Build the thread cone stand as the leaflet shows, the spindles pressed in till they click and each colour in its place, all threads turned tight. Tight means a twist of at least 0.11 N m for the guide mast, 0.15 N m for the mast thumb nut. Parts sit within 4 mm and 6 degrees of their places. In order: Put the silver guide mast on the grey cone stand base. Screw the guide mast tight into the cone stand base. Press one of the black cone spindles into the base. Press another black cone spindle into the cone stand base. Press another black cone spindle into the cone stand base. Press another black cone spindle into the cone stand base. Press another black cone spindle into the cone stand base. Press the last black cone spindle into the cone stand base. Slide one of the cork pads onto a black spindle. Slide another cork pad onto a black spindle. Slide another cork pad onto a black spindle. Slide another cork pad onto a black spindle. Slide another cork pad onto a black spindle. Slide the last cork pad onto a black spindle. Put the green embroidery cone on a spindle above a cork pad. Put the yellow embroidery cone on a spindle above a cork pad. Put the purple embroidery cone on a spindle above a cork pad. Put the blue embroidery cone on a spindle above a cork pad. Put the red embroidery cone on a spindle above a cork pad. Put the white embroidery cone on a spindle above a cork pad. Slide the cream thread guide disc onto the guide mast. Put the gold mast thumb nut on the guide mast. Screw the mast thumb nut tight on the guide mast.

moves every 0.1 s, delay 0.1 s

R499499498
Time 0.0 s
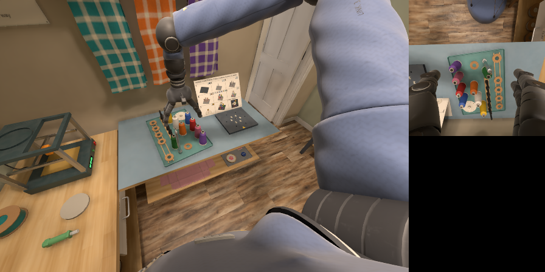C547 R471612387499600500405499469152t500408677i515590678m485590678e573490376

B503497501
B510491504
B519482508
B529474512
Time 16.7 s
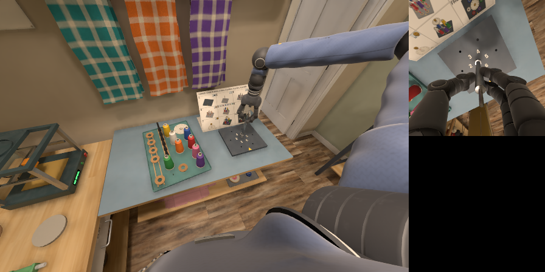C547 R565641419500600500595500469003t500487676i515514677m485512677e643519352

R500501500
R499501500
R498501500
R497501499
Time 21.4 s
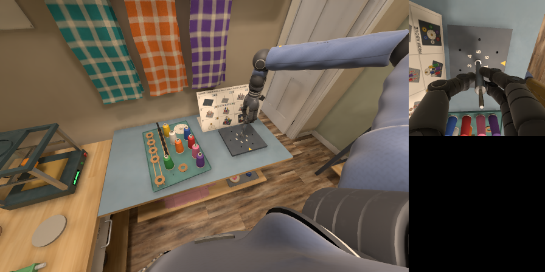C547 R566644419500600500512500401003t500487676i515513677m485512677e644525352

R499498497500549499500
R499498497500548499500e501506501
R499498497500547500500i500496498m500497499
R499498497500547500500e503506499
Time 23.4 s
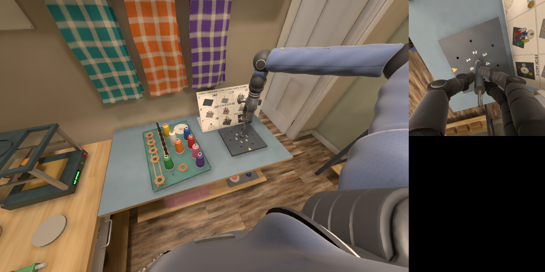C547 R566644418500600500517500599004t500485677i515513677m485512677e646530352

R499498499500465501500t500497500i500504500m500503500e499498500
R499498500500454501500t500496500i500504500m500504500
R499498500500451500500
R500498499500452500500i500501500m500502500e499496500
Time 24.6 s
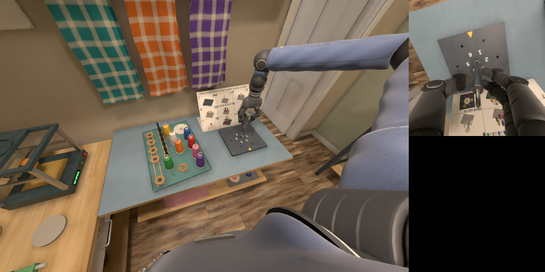C547 R567644419500600500402500482017t500479676i515519678m485519678e645526351

R499498499500455500500
R499498500500454500500
R498498500500453500500e497496502
R498498499501452500500
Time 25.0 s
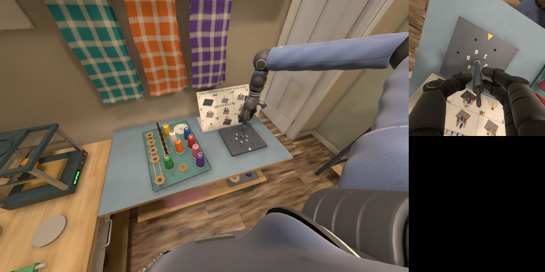C547 R567644419500600499436499423017t500479676i515519678m485520678e644524352

R498498499501451500500e497494501
R498499499500451500500
R498498499500451500500
R498498498500452500500e497495501
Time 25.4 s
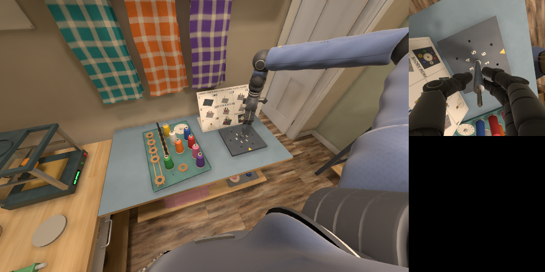C547 R566644419500600500505500400018t500479676i515519678m485520678e643522352

R498498498500451500500
R497498498500451500500e497494501
R498498497500452500500
R499498497500451500500e498494500
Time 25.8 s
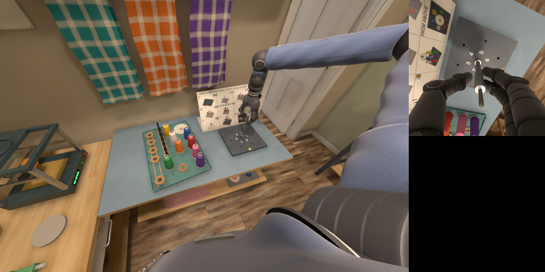C547 R566644419500600500571500429018t500479676i515519678m485520678e642518353

R499499497500451500500
R499498498500451500500e498494500
R499498498500451500500
R499498498500452500500e498494500
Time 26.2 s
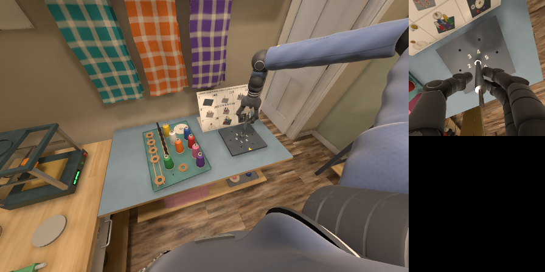C547 R565644418500600500600500505018t500479676i515519678m485520678e641515353

R500498497500452500500
R500498497500458500500t500505500i500495500m500495500
R500499497500469500500e507514499
R500499498500482500500t500505500i500495500m500495500e508519500
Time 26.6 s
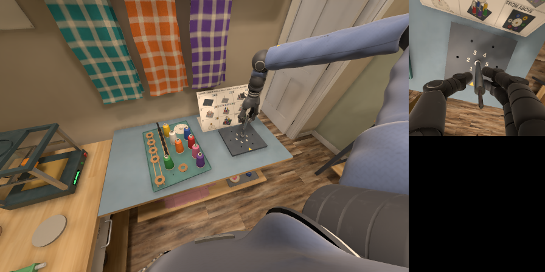C547 R566644418500600500581500559013t500482677i515517678m485518678e641516352

Rt500505500i500494500m500500499
R499498499500499500500t500502500i500494500m500501500
Rt500501500i500499500m500499500
Rt500504498i500498498m500495499
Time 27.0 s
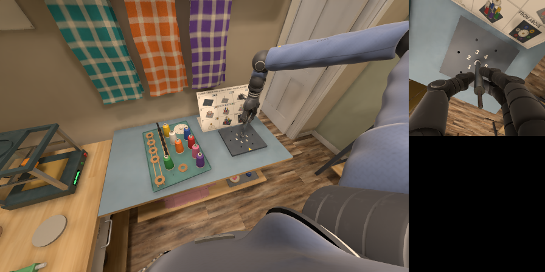C547 R566644418500600500574500567007t500485677i515512679m485517678e642518352

R499498499500511500500t500507497i500496497m500493498
R499498499500531500500
R498498500500544500500m500493498
R499498500500548500500t500507497i500496499e501507501
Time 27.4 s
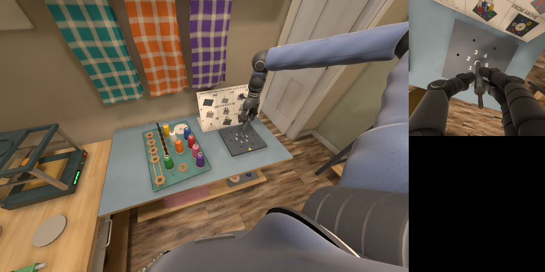C547 R566644418500600500591500541005t500486676i515512677m485515678e643520352

R499498500501549500500t500508496i500495498m500492497
R499498500501549500500
R499498500500549500500t500508497e500507502
R500498499500549500500
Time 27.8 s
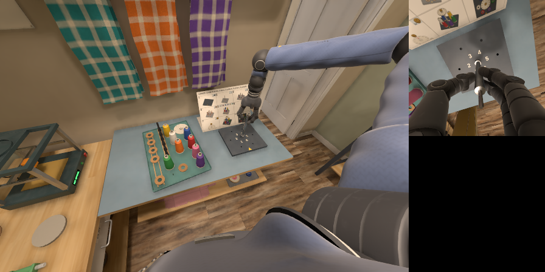C547 R566644419500600500595500469004t500486676i515511677m485514678e643522352

R499498499500549500500
R500498499500549500500e502506500
R500498498500548500500
R499498498500548500500
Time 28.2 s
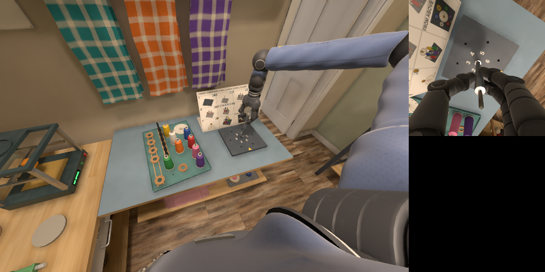C547 R566644419500600500549500413004t500486676i515511677m485514678e644525352

R499498498500549500500e502507500
R499498497500549500500
R499498497500548500500
R499498497500549500500e500506501
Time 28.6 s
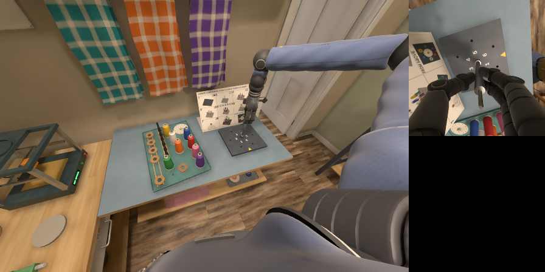C547 R567644419500600500478500402003t500486676i515511677m485513678e645528351

R498498497500548500500
R498498497500548500500
R498498497500547500500e500506501
R498498498500546500500
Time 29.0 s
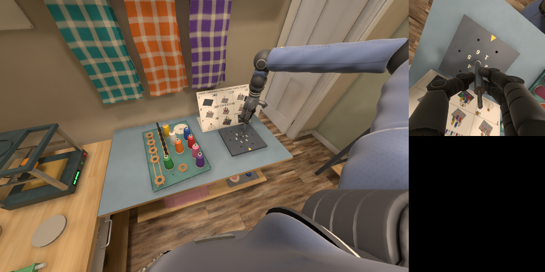C547 R567644419500600500418500442003t500486676i515511677m485513677e646530351

R497498497500546500500e501505500
R497498497500547500500
R497498498500547500500t500509496i500497499e500505501
R497498498500547500500
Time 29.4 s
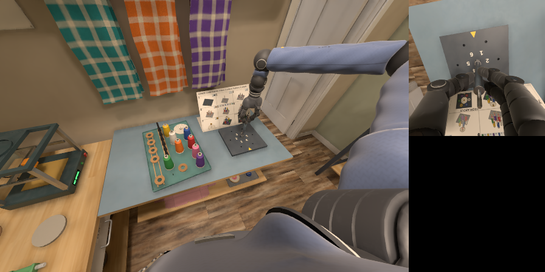C547 R567644418500600500402500518003t500485676i515510677m485513677e646531351

R497498498500547500500
R497498498501547501500e503505498
R497498498501546501500
R496498498500547500500
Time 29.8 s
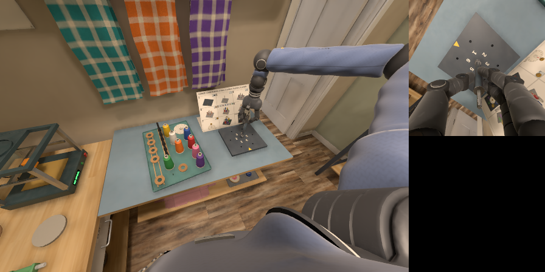C547 R567644418500600500430500571003t500485676i515510677m485513677e648533351

R496498499500547500500e500504501
R496498499500546500500e501502500
R497498499500545500500t500507497i500498499m500496498e499501501
R497498499500535500500t500502499i500499500m500498500e498495501
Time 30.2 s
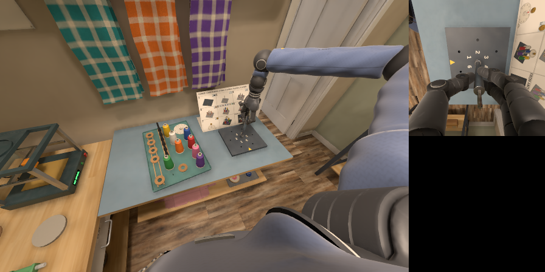C547 R566644418500600500493500600003t500485676i515510677m485513677e647534351

R497498499501520500500t500499500i500501500m500501500e497492501
R498498499501492500500t500498500i500502500m500502500
R500498499500467500500t500497500i500504500m500503500
R500498499500455500500t500496500i500505500m500504500e501498499
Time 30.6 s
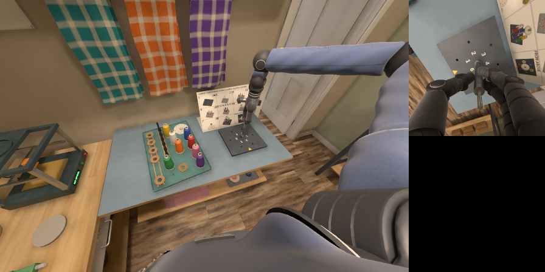C547 R566644418500600500504500600008t500483676i515512677m485516678e647532352

R500499499500452500500t500496500
R501498499500452500500t500498500i500503500e499496500
R501498499500453500500i500503500
R500498499500454500500i500503501
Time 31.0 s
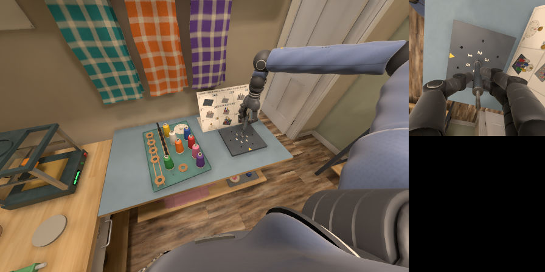C547 R567644418500600500437500578015t500479676i515516677m485519678e647530351

R500499500500454500500e498497501
R500498500500454500500m500501500
R500498500500454500500i500501500e498496501
R500499500500453500500
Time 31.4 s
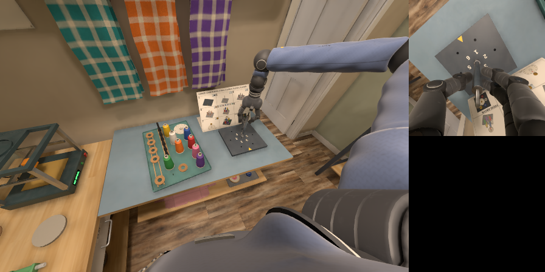C547 R567644418500600500401500510017t500479677i515519678m485519678e646528351

R499498500500453500500e497497502
R498498499500454500500
R498498500500453500500e498495501
R498498500500454500500
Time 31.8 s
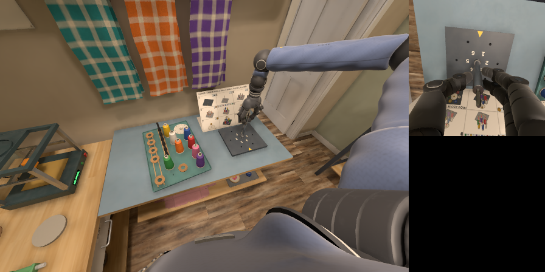C547 R567644419500600499418499443017t500479677i515519678m485520678e645525352

R498498499500455500500
R499498499501455500500
R499498499501453500500
R498498499500451500500
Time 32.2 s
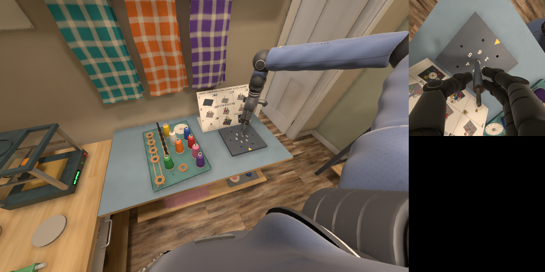C547 R567644419500600500465500406017t500479677i515519678m485520678e645524352

R497498499500451500500e497497502
R497498499500451500500
R498498498500452500500e497494501
R499499498500452500500
